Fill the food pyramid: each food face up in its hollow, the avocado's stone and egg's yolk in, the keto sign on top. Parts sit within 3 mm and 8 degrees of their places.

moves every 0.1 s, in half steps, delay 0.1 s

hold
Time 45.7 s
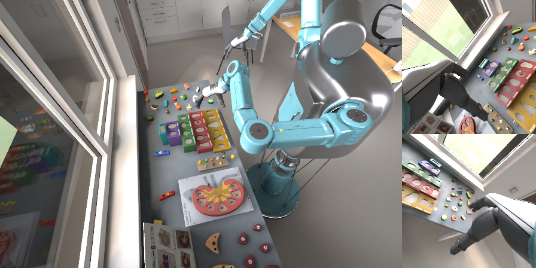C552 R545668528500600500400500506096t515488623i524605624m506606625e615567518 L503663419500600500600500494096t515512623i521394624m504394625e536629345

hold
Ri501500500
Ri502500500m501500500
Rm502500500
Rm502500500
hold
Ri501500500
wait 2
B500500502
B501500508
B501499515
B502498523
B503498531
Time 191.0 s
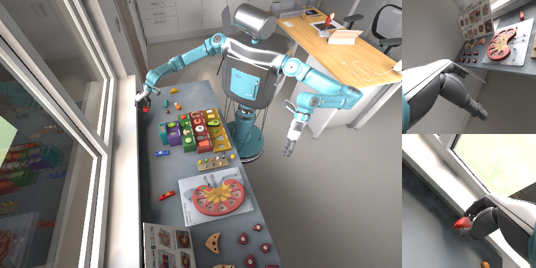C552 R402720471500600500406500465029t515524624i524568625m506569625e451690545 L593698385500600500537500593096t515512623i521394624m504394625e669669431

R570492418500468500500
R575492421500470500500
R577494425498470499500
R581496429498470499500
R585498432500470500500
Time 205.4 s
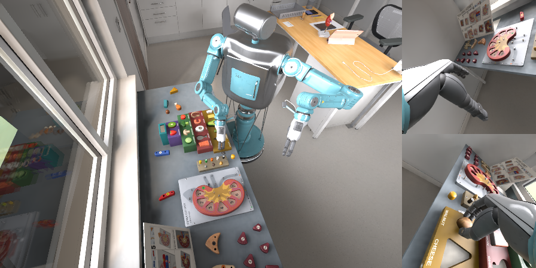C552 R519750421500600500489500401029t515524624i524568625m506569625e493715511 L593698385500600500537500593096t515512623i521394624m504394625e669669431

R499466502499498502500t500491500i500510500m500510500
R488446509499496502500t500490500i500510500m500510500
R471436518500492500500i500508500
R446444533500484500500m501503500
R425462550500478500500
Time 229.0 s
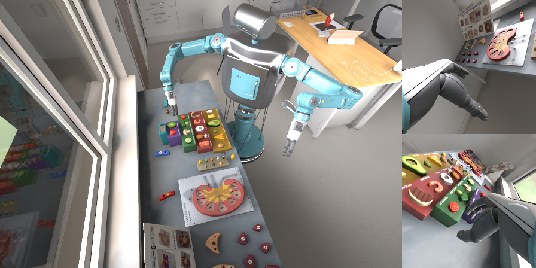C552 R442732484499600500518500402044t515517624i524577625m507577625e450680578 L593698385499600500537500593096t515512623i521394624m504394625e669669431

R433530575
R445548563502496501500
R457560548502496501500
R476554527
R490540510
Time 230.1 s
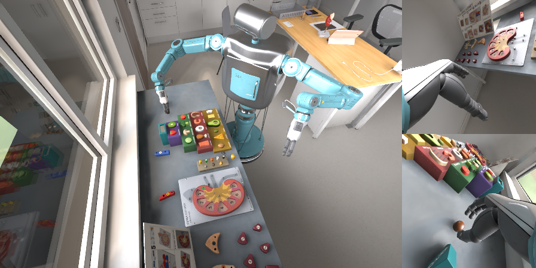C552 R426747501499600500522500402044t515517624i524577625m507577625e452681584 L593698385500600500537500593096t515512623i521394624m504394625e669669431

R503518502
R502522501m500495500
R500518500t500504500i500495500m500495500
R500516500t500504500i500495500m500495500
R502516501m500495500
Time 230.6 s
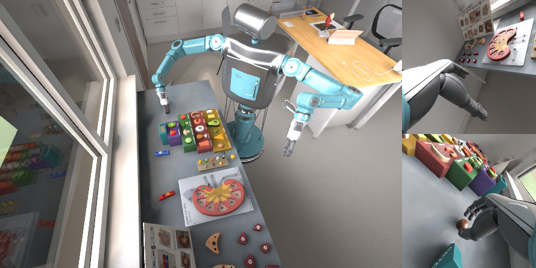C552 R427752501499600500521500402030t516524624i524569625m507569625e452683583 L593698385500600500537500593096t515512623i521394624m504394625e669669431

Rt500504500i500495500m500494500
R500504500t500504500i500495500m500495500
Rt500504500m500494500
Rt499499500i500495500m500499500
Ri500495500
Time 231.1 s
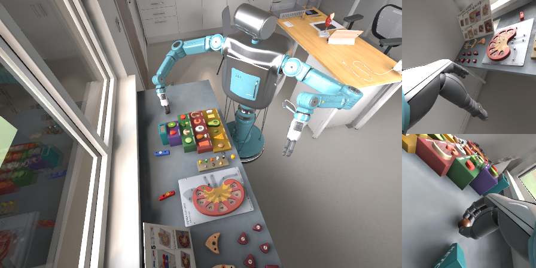C552 R427753501499600500522500402021t516527625i524563625m507563626e452684583 L593698385500600500537500593096t515512623i521394624m504394625e669669431

R500498500i500495500
R500484500t500505499i499500500m500497499
R501466498500500497500t501510498i499499499m499495498
R512442494t501508499i499501499m500496499
R527426488t501507499i500498499
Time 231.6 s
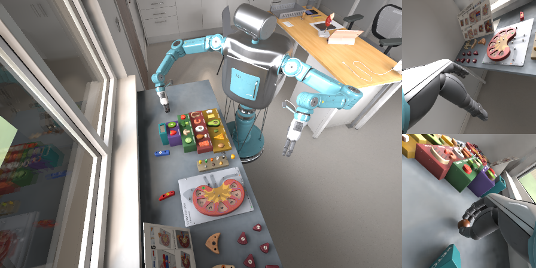C552 R428747501500600500522500402019t515528624i524561625m506563625e452681584 L593698385500600500537500593096t515512623i521394624m504394625e669669431

R553428478t501507498m500496498
R575444470i500497499m499495498
R590464464t500508498i499496499m499494498
R597480462t500509498e496498489
R601492460t500511498i499496499m500494498
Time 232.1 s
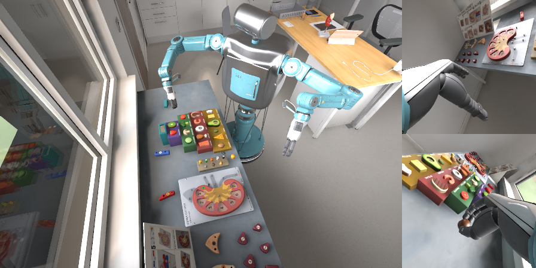C552 R448733493500600500522500402018t516528624i524561625m506562625e452677586 L593698385500600500537500593096t515512623i521394624m504394625e669669431

R599498458
R602500458
R600498457
R601498460
R599500461
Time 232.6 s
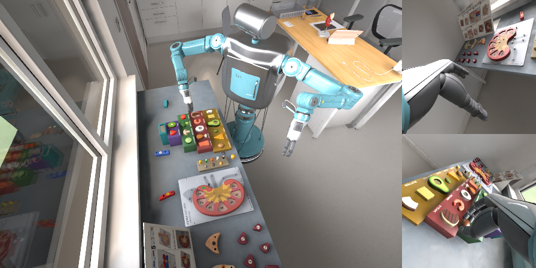C552 R475733482500600500522500402018t516529625i524561625m506562626e450686574 L593698385500600500537500593096t515512623i521394624m504394625e669669431

R599500461
R601500460
R599504458e517546411
R596510459t499510497
R588524465
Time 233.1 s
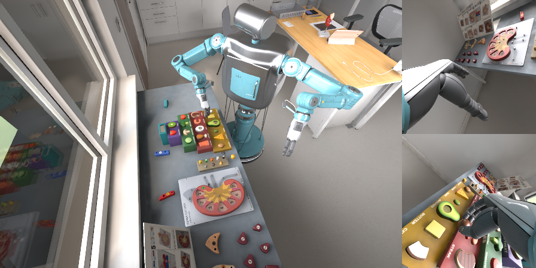C552 R501734471500600500521500402018t516529625i524561625m506562626e454699553 L593698385500600500537500593096t515512623i521394624m504394625e669669431

R575536473
R546540483
R519534492
R504522498t499507498i500498499m500496498
hold
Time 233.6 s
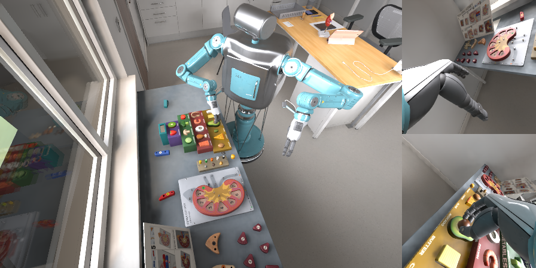C552 R512742466500600500521500402018t515528624i524561625m506562626e461707545 L593698385500600500537500593096t515512623i521394624m504394625e669669431

hold
hold
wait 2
R500502500
R500504500
R500506500
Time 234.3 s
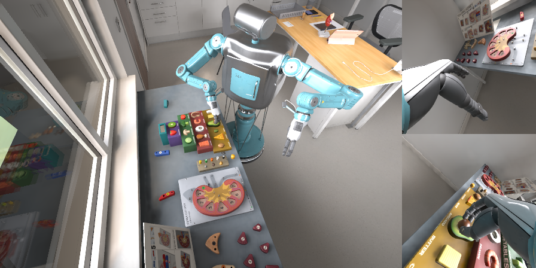C552 R512743466500600500522500402019t515528624i524561625m506563625e461707545 L593698385500600500537500593096t515512623i521394624m504394625e669669431

R500508500
R500508500
R500508500
R500508500
R500506500
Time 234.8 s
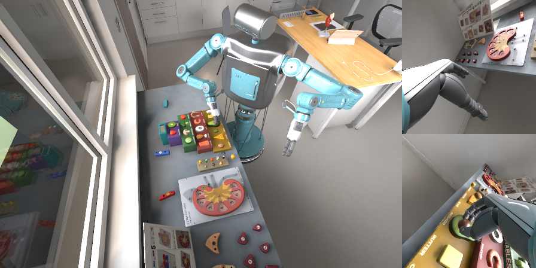C552 R512745466500600500522500402019t515528624i524561625m506563625e461708546 L593698385500600500537500593096t515512623i521394624m504394625e669669431

hold
hold
hold
R500502500t500504499i500499500m500497499
Rt500501500i500499500m500499500
Rt500499500i500501500m500501500
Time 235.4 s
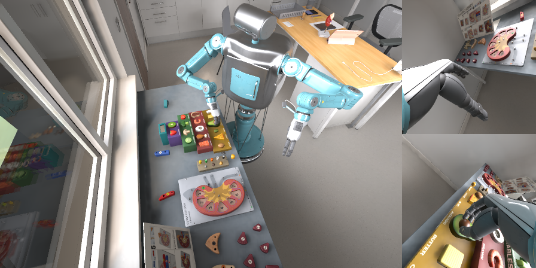C552 R512746466500600500522500402019t515528624i524561625m506563625e461708546 L593698385500600500537500593096t515512623i521394624m504394625e669669431

R500500500t500498500i500502500m500502500
R500498500t500498500i500503500m500503500
R500494500t500497500i500503500m500503500
R500480500t500495500i500508500m500507500
R501466496500500503500t500496500
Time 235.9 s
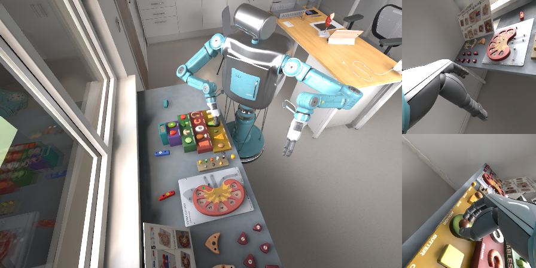C552 R512745467500600500522500402025t515525624i524564625m506566625e461707546 L593698385500600500537500593096t515512623i521394624m504394625e669669431

R507458478i500506500
R519458454500500500500
R528472425
R534488405
R539502396e547492405
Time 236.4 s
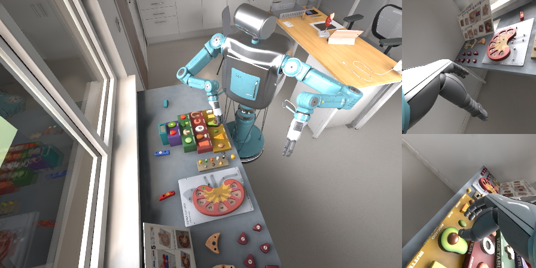C552 R517736454500600500522500402035t515522624i524571625m506572625e466706528 L593698385500600500537500593096t515512623i521394624m504394625e669669431

R540508394
R539512393
R539514393
R540516394
R539520396e573474430
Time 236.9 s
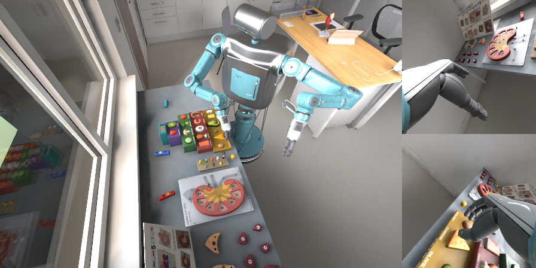C552 R527738426500600501522501402035t515521624i524571625m506572625e483702506 L593698385500600500537500593096t515512623i521394624m504394625e669669431

R537528402e568458434
R533536414e566450440
R519538441e549462460
R508534468e529480480
R500522487
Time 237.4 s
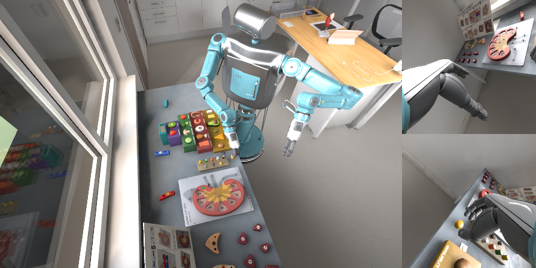C552 R535746405499600501522501402035t515521624i524571625m506572625e498692492 L593698385500600500537500593096t515512623i521394624m504394625e669669431

hold
hold
hold
hold
R500508500t500506500i500496500m500495500
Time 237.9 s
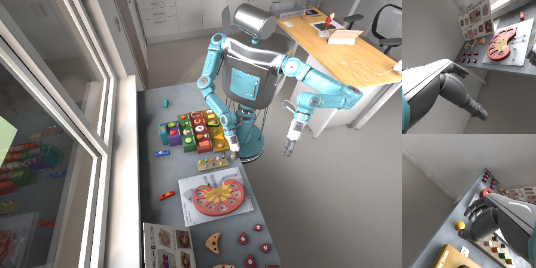C552 R535748404500600500522500402035t515521624i524571625m506572625e498692492 L593698385500600500537500593096t515512623i521394624m504394625e669669431

R500516500e504498498
R500518500m500495500e502494497
R500516500t500504500i500496500m500494500e502496497
R500516500t500504500i500496500m500495500
R500514500t500504500m500494500
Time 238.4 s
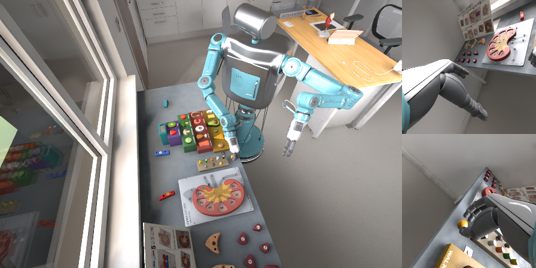C552 R535752404500600500522500402021t515529624i524566625m506564626e499692492 L593698385500600500537500593096t515512623i521394624m504394625e669669431

R500508500t500504500i500496500m500494500
Rt500499500i500496501m500499500
hold
Rt500505499i499500500m500497499
Rt501510498i499499499m500495498
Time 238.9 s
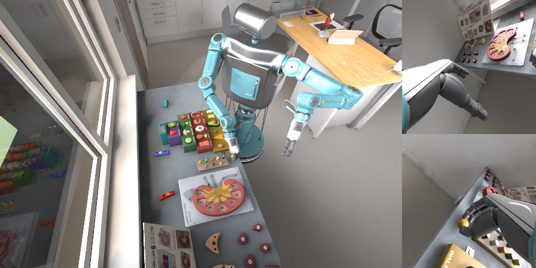C552 R535753404500600500522500402018t515528625i524562626m506561626e499692492 L593698385500600500537500593096t515512623i521394624m504394625e669669431

R500498500t501509498i499500499
R500486500t501508498i499498499
R499468502t501508498i499497499
R493446505t500508498m499495498
R484432513501504498500
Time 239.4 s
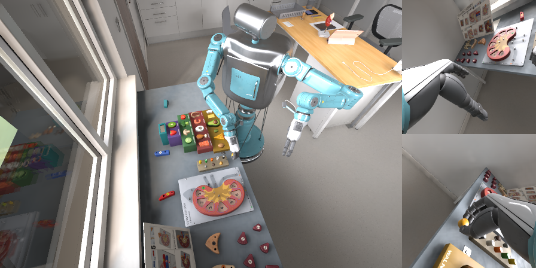C552 R535747404500600500521500402017t516531624i523563626m507561626e496690492 L593698385500600500537500593096t515512623i521394624m504394625e669669431

R466438534501512498500
R445450553500518500500t500509498i500496499
R431464565500520500500m500494498
R425474569500522500500t500510497i500495498
R425484573500524500500
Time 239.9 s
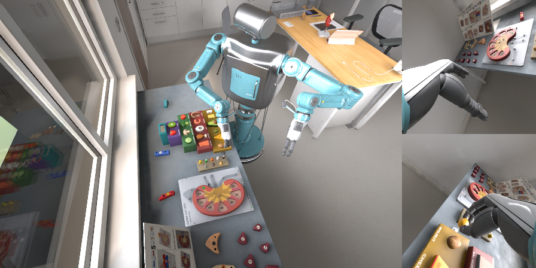C552 R520734418500600499506499400016t515531624i524563625m506561626e476688502 L593698385499600500537500593096t515512623i521394624m504394625e669669431

R423490575503524500500
R423490575503524500500
R423490575503524500500
R423494575502524501500e446494575
R425500573500524500500e450494576
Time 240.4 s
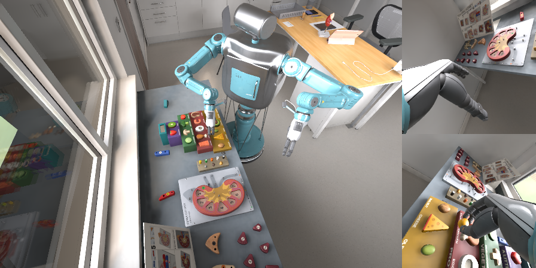C552 R500731438500600500484500401016t515531624i524563625m506561626e460689521 L593698385499600500537500593096t515512623i521394624m504394625e669669432

R430510567501522498500e462502574
R440520557503518500500e474506566
R461528536502512501500e487506543
R484532518
R495520503
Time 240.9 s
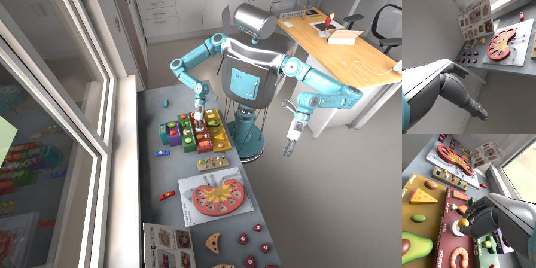C552 R487737451500600500470500405016t515531624i524563625m506561626e454690536 L593698385500600500537500593096t515512623i521394624m504394625e669669431

R499508502
hold
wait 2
R498502499
R496504502
R498506503
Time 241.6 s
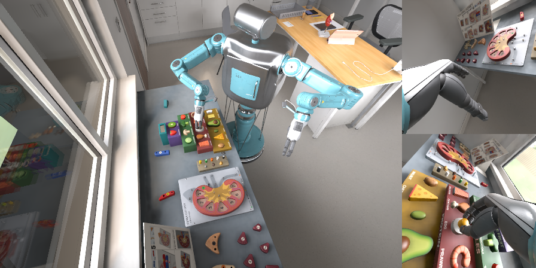C552 R486738451500600500470500405016t515531624i524563625m506561626e454691536 L593698385500600500537500593096t515512623i521394624m504394625e669669431

R499506502
R500506500
R500508500
R500510500t499510497i499496499m500494497
R500510500
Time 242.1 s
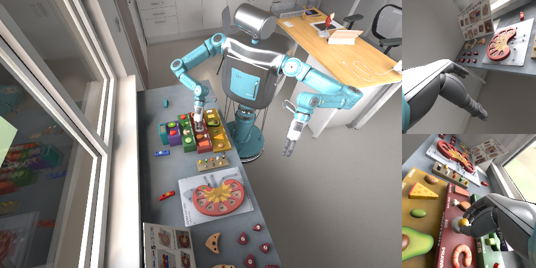C552 R486740451500600500470500405016t515531624i524563625m506561626e454692537 L593698385500600500537500593096t515512623i521394624m504394625e669669431

hold
hold
hold
R500502500t500505499i500498500m500497499
Rt501500500i500499500m500499500
Rt500499500i500501500m500501500
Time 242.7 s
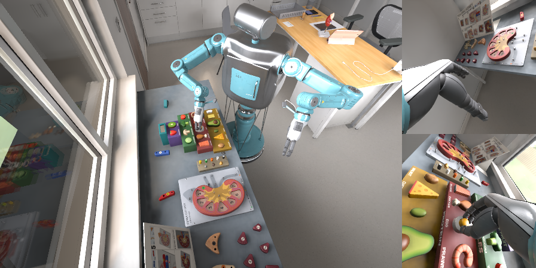C552 R486741451500600500470500405016t514530624i524563625m506561625e454692537 L593698385500600500537500593096t515512623i521394624m504394625e669669431

Rt500498500i500502500m500502500
R500500500t500498500i500503500m500503500
R500496500t500498500i500504500m500504500
R500482500t500492500i500510500m500513500
R497468500500502500500t500488500i500514500m500516500
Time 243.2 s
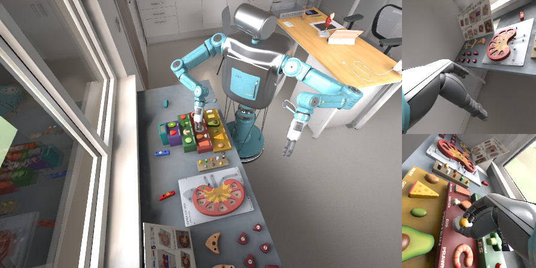C552 R486740451500600500470500405023t515527624i524566625m506564625e454691537 L593698385500600500537500593096t515512623i521394624m504394625e669669431

R484452500500506500500i500511500m500513500
R465442503500512500500m500506500
R437452509500522500500i500501500
R414466516500532500500e482472529
R402482524500538500500e483478538
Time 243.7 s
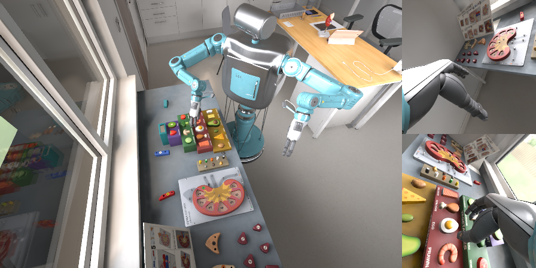C552 R476728453500600500458500409048t515516624i524579625m506579625e450685540 L593698385500600500537500593096t515512623i521394624m504394625e669669431

R400492533500540500500e488486541
R403502543500542500500e490492545
R408506549500544500500e492492542
R413508556502544501500
R418506565502544501500
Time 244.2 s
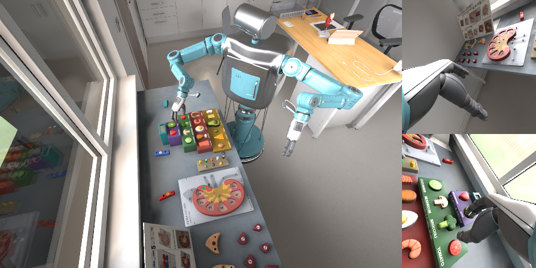C552 R450727463501600500427500432048t515515624i524578625m506579625e448682552 L593698385500600500537500593096t515512623i521394624m504394625e669669431

R426506574500544500500
R433506582500542500500
R442506587502542501500
R448506592502542501500
R458506595500540500500
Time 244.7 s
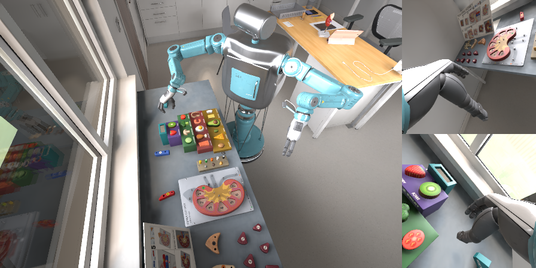C552 R432729485500600500406500466048t515515624i524578625m506579625e448680568 L593698385499600500537500593096t515512623i521394624m504394625e669669431

R464508597500538500500e508476565
R472514600502536501500e510470564
R476518601502536501500
R482526593500532500500
R488534580500526500500
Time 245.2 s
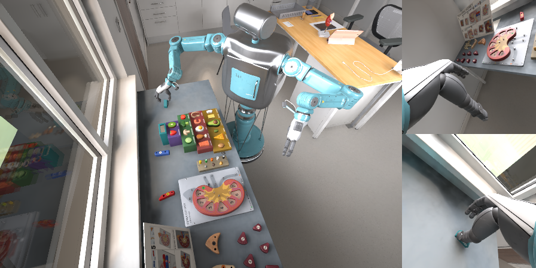C552 R424732511500600500400500500048t515515624i524578625m506579625e451673586 L593698385499600500537500593096t515512623i521394624m504394625e669669431

R493536551501516498500
R499532524501508498500
R501520508
hold
hold
